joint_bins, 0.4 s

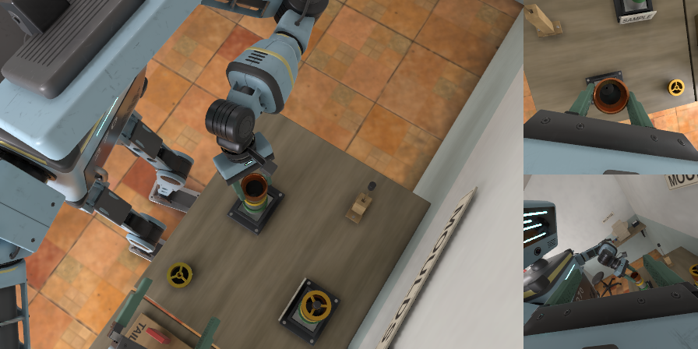R joints 43 56 9 110 -41 78 -19, 391 -283 442, 8 99 -7, 90 -10 -43, 110. L joints 89 24 -85 125 -124 87 63, 381 10 154, 30 -22 -93, -58 -82 1, 56. Torso joints 472. Camera 539 -296 1268, -13 29 -95, 92 39 -1

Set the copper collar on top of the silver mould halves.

128 128 128 128 128 128 128 255 128 128 128 128 127 128 128 169 128
